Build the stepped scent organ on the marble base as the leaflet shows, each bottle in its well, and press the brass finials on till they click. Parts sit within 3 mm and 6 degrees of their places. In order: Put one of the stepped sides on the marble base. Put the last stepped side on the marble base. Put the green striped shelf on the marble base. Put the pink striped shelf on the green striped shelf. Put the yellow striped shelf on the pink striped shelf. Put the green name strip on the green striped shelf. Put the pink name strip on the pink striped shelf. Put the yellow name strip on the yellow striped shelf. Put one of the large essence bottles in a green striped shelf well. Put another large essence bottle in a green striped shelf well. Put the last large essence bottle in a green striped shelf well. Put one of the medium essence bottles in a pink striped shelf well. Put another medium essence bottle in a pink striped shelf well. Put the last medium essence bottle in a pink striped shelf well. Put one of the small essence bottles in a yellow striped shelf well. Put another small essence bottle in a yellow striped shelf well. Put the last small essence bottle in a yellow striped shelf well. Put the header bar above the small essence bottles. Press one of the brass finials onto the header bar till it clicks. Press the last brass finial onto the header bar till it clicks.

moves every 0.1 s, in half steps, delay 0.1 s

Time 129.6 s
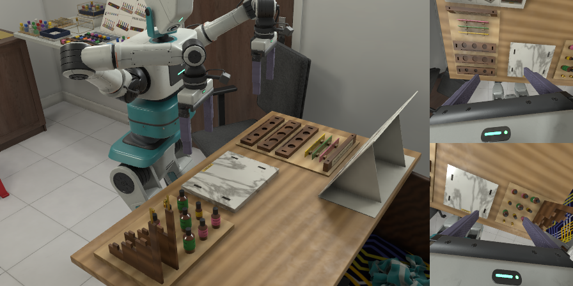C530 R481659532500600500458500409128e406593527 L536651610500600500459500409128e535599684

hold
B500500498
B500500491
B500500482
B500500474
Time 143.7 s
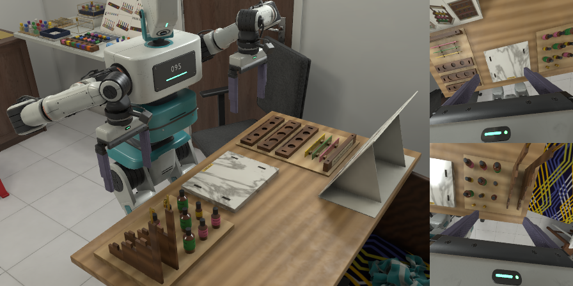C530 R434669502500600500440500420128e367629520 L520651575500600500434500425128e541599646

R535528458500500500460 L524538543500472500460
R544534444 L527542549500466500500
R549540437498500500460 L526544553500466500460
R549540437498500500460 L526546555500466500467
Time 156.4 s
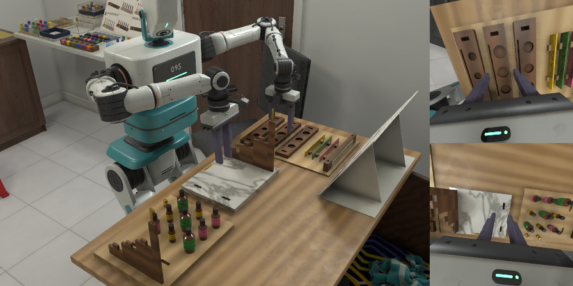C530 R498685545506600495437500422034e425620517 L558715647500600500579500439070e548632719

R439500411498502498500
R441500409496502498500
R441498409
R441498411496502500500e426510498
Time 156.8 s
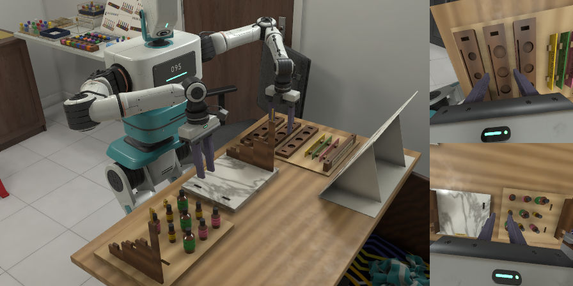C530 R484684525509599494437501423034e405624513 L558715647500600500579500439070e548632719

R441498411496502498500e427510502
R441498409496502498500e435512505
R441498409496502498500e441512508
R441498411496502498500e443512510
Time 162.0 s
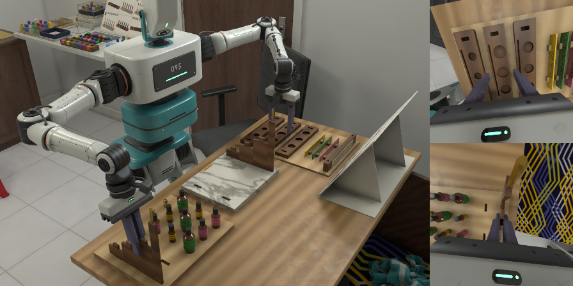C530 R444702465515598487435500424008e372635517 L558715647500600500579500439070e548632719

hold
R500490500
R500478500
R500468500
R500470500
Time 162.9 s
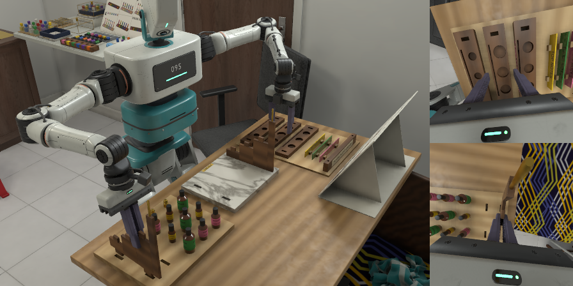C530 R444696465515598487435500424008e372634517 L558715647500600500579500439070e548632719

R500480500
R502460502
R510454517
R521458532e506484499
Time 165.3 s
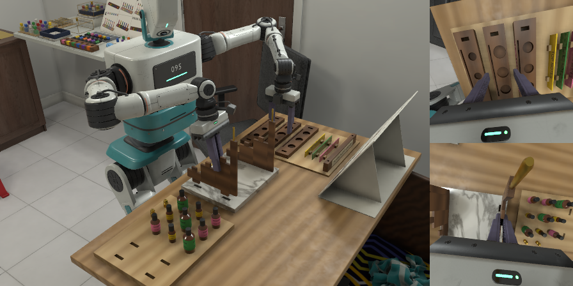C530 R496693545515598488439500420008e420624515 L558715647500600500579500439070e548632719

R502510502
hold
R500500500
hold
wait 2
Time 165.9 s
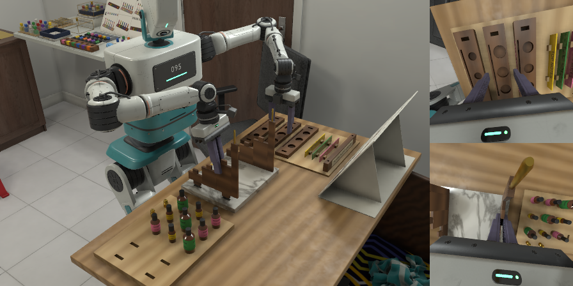C530 R496695546516598488440500420008e421626515 L558715647500600500579500439070e548632719

hold
R500504500
R500508500498500500500
R498510500
R498510502
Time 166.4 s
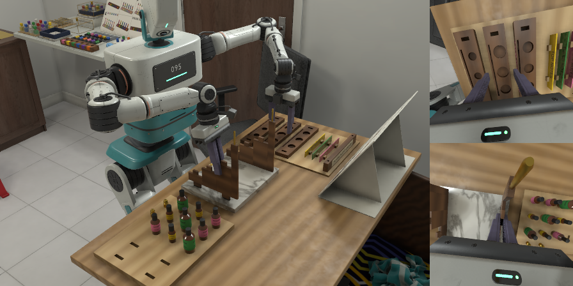C530 R496697546516598488440500420008e422626515 L558715647500600500579500439070e548632719

R500510500
R500508500
R500504500
hold
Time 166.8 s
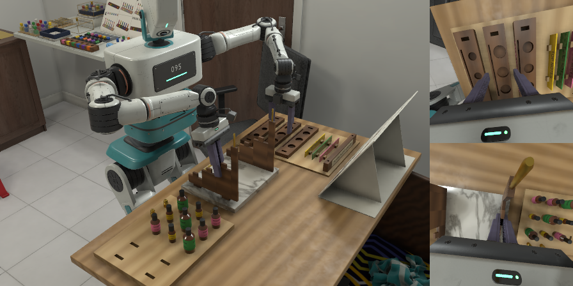C530 R496699546516598488440500420008e422627515 L558715647500600500579500439070e548632719

hold
R500506500
R500512500
R500512500
R500506500500500500515
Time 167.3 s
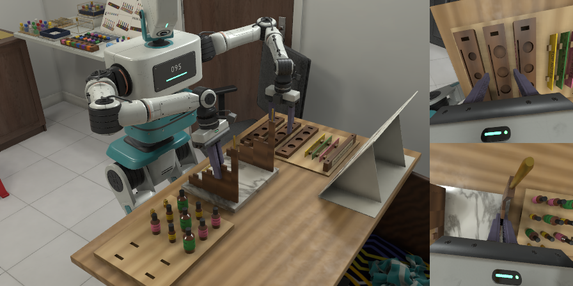C530 R496700546516598488440500420008e422628515 L558715647500600500579500439070e548632719

hold
hold
hold
hold
R500502500
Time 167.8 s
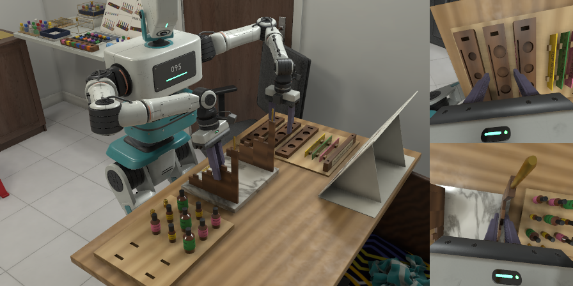C530 R496701546516598488440500420023e422628515 L558715647500600500579500439070e548632719

hold
hold
hold
R500480500 L500516502500498500500
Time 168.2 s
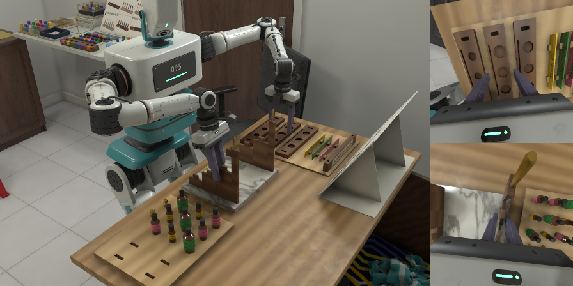C530 R496701546516598488440500420023e422628515 L558715647500600500579500439070e548632719

R500460500e494474501 L500534502
R500442500 L500536502
R496436498500500502512 L500528500500500498460
R481448490502500502500 L500514500498500498460
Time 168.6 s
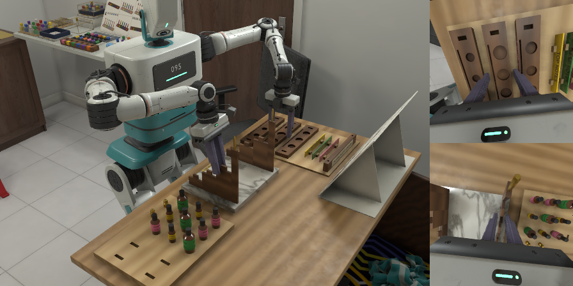C530 R496693546516598488440500420023e421624515 L558720647500600501580501440070e549633719

R464470480506500505500 L500504500500500500460
R443494468507500509500 L498500500500500500460
R428512458509500513500 L500500500500500500490
R422526457509500513500 L500500500500500500490
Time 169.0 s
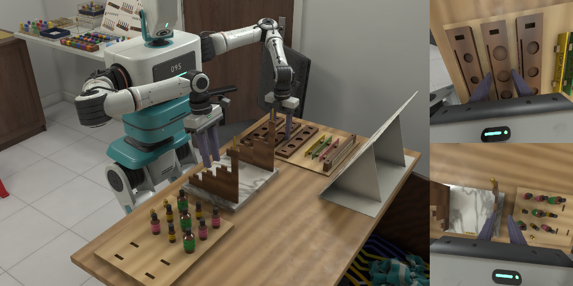C530 R488686542513599491440500420035e413622514 L558722647500600500580500440056e549634718

R424534460509500513500 L500500500500500500490
R434532463507500513500
R447528470505500511500e454512499
R464528480505500507500e468510501
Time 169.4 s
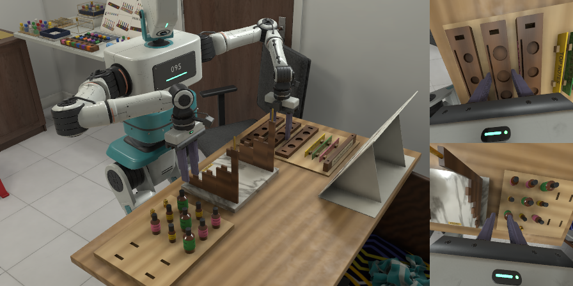C530 R472692533504600498440500420035e398627512 L558722647501600500580500440056e549634719

R477528487504500504500e482510500
R489518493
hold
hold
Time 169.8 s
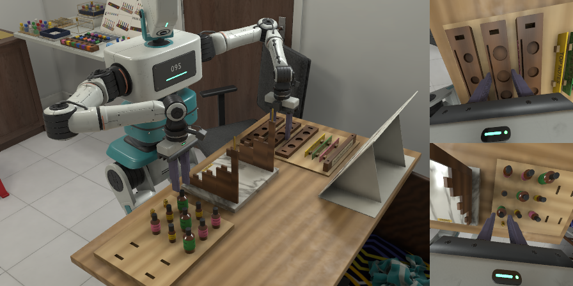C530 R466698530500600500440500420035e393629512 L558722647500600500580500440056e549633718

hold
L496480496
L487458489
L469444472
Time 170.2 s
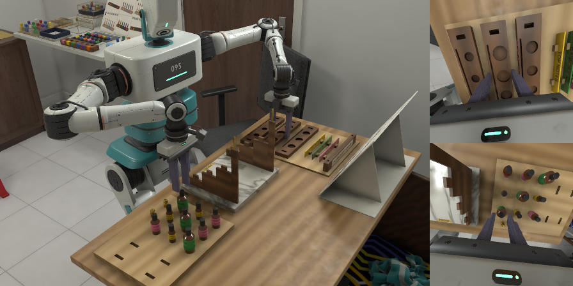C530 R466698530500600500440500420035e393629512 L557719646500600500580500440056e549633718

L452436457
L445432450e519464456
L443434448e518456448
L440438445
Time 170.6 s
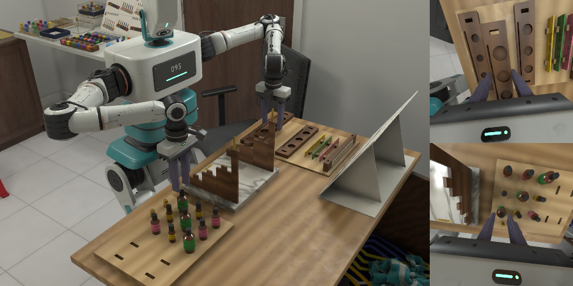C530 R466698530500600500440500420035e393629512 L547705637501600500580499440056e551628712

L436444441
L431466436
L429488434
L438498443e507470418
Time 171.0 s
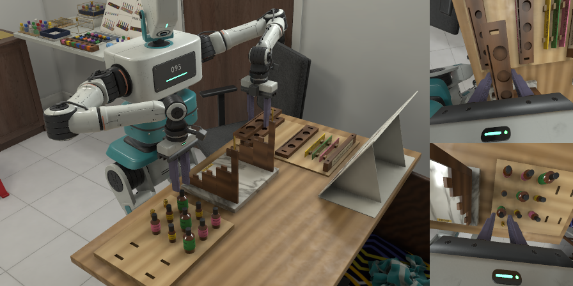C530 R466697530500600500440500420035e393630512 L532695624501600501580500440056e555618696

L447498454e489444430
L454500459e461398429
L449500454e433370416
L438498441e411378396
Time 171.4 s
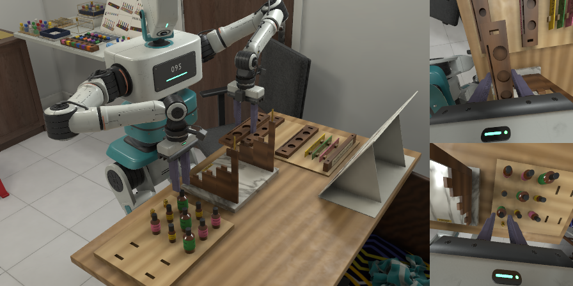C530 R466697530500600500440500420035e393630512 L519695613501600501580500440056e552604678

L431502432e401406389
L427506430e403438393
L425512431e410466402
L425520431498500502500e415486408
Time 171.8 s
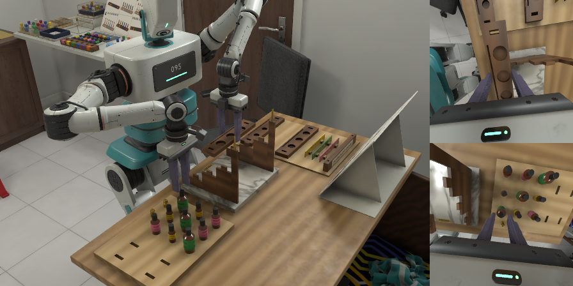C530 R466698530500600500440500420035e393630512 L504697599501600501580500440056e530583654

L434528437e430502418
L452534446e449514432
L474532463e473520453
L496524477e495518475
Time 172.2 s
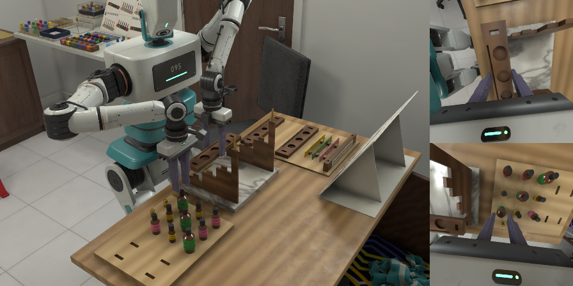C530 R466698530500600500440500420035e393629512 L491703586501600501580500440056e514582635

L507512489
hold
hold
hold
hold
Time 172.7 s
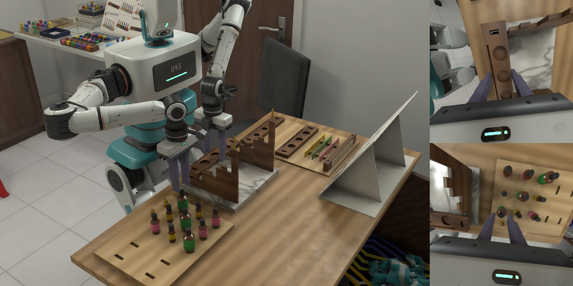C530 R466698530500600500440500420035e393630512 L491706584500600500580500440056e514585632

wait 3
L502500498
L504502496
L504506496
L504508498
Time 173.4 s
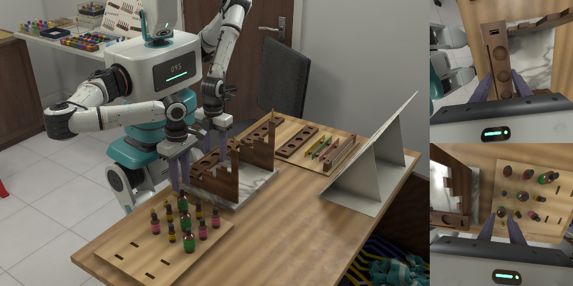C530 R466698530500600500440500420035e393630512 L492706584500600500580500440056e514585632

L502508500
L500508500
L498508500
L500508500
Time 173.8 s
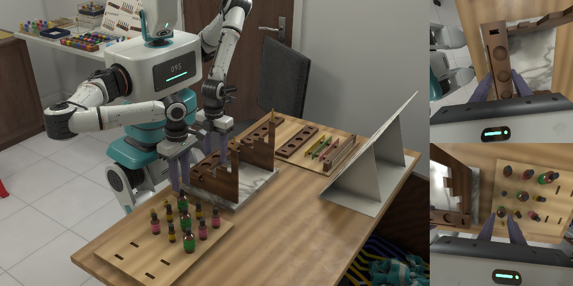C530 R466698530500600500440500420035e393630512 L492708584500600500580500440056e514586631

hold
hold
hold
L500508500
L500516500
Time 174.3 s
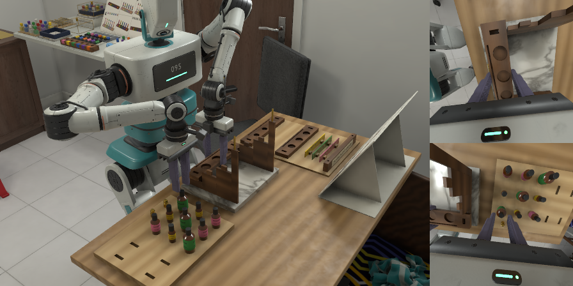C530 R466698530500600500440500420035e393630512 L492709584500600500580500440056e514587630

L500514500
L500506500500500500513
hold
hold
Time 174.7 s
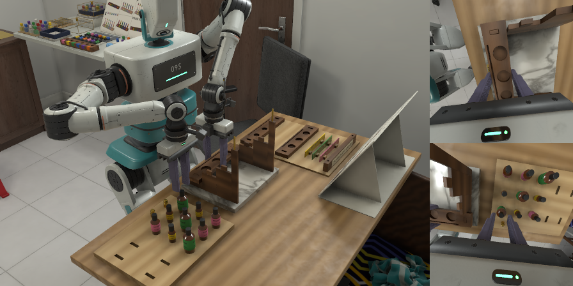C530 R466697530500600500440500420035e393630512 L492712584501600500580500440056e513588629

hold
hold
hold
hold
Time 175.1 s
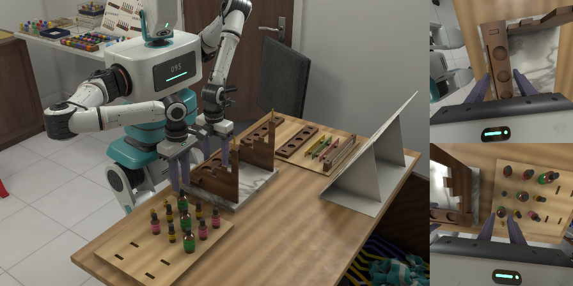C530 R466698530500600500440500420035e393630512 L492712584500600500580500440069e514588628

hold
L500480500
L506458505
L524452523
L544456541
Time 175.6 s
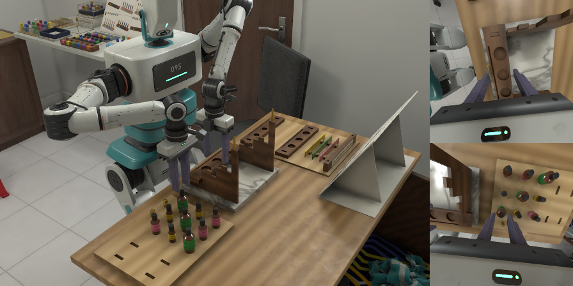C530 R466698530500600500440500420035e393630512 L494706585500600500580500440069e515586631

L561456553e536470576
L570458562e537474586
L573472566e541484587
L577488569e539494581
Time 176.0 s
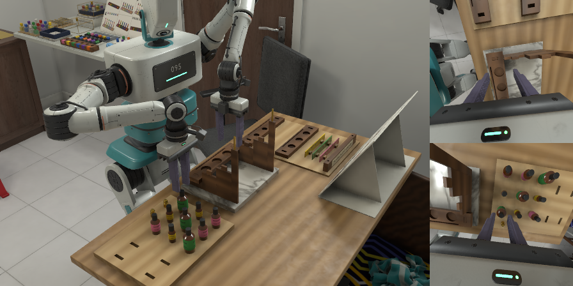C530 R466698530500600500440500420035e393630512 L508697597500600499580500440069e523579648

L574500562
L571510554
L577518549e548528558
L585524548e565552569
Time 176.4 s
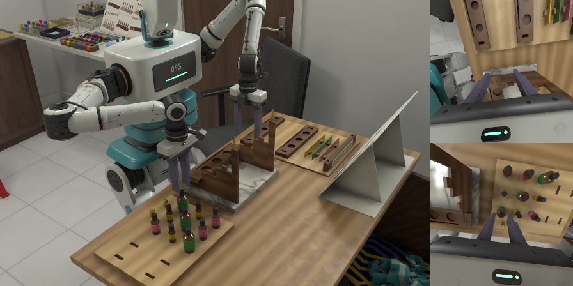C530 R466698530500600500440500420035e393630512 L524697610500600499580500440069e532580665

L592528546e568568578
L594528546e556572577
L592528546e542570573
L592528546e534574572
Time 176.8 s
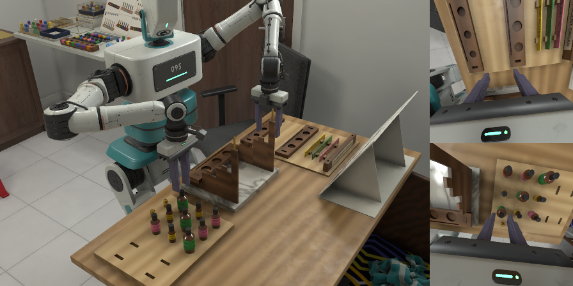C530 R466698530500600500440500420035e393630512 L545703620499600500580500440069e546594682

L592526546e529580570
L590526546e522578561
L580524541e513566548
L565522531e506552535
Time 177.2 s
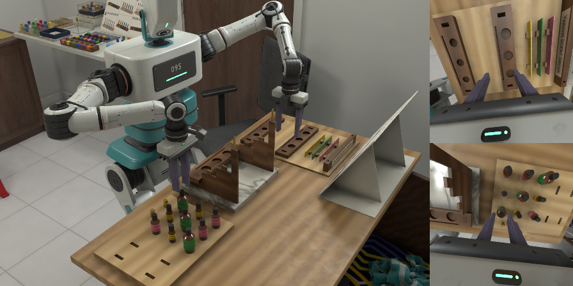C530 R466697530500600500440500420035e393630512 L564709630499600500580500440069e553611697

L546522521e506544519
L531524513e505532511
L515516508e502514504
Le500504504
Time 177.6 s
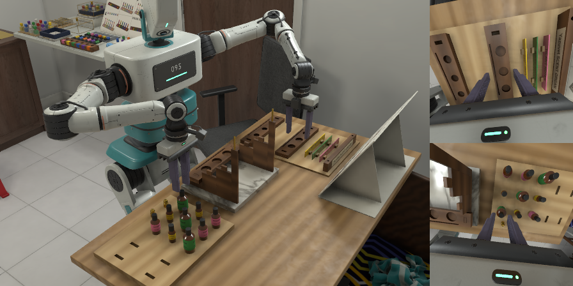C530 R466698530500600500440500420035e393630512 L574715635500600500580500440069e554621703

hold
hold
hold
L500518498e504516496
L500534498e506526497
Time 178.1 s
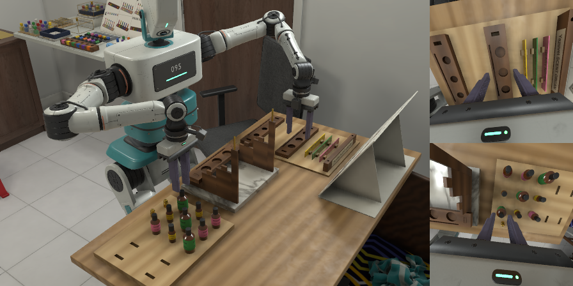C530 R466698530500600500440500420035e393630512 L574715635500600500580500440069e554622703

L500536500e504522500
L500528500e502518502
L500514500
L500504500
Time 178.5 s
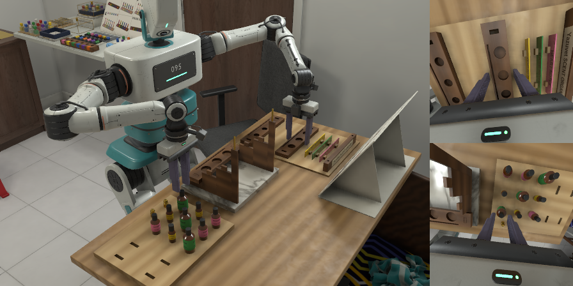C530 R466698530500600500440500420035e393630512 L574722635500600500580500440069e555627702

hold
L500500500500500500460
L500500500500500500460
L500500500500500500460
hold
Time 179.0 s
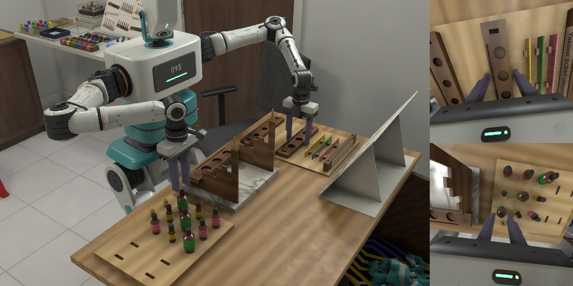C530 R466698530500600500440500420035e393630512 L574722635500600500580500440065e555627702

L500500500500500500460
L500500500500500500490
L500500500500500500490
L500500500500500500490
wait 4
L490482497e499506506
L478462496e496504514
L455450491
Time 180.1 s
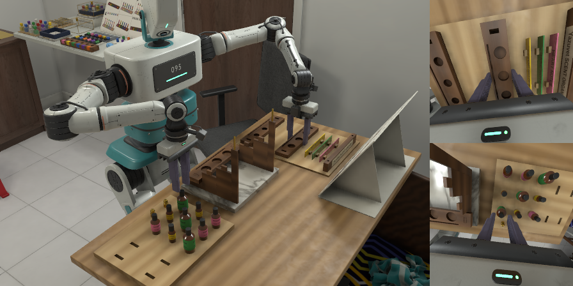C530 R466698530500600500440500420035e393630512 L573721634500600500580500440056e555628703

L430444482
L418440479
L416438481
L416438481
